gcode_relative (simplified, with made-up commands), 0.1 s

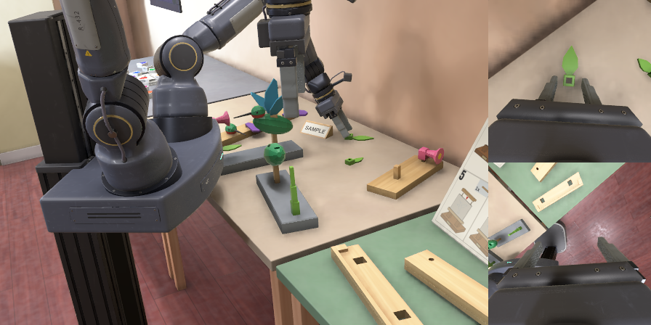R 406 -330 400, 0 0 -100, 0 -100 0, 110. L 466 521 28, 46 -7 -88, -14 -99 1, 47. Base. Camera 490 -1111 633, -20 90 -39, 98 17 -10

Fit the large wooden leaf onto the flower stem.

T2 G91 G1 X1.1 Y0.0 Z-3.1
